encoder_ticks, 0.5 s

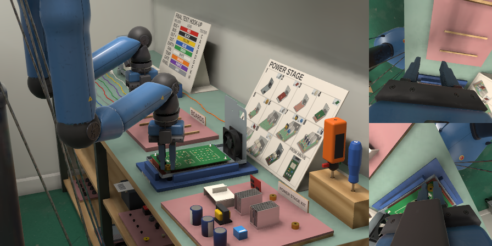R joints -33 -7 106 0 -99 148, 343 -44 61, 0 0 -100, -91 42 0, 16. L joints 7 -8 122 0 -113 -97, 368 252 137, 0 0 -100, 100 0 0, 50. Torso joints 729. Base. Camera -138 -1462 704, 33 88 -33, 93 -36 -3
1671,1972,3256,2050,917,3732,16,2129,1953,3431,2047,759,944,50,729,0,0,2048

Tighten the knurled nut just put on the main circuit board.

1672,1973,3256,2050,916,3731,27,2128,1953,3431,2047,759,944,50,729,0,0,2048
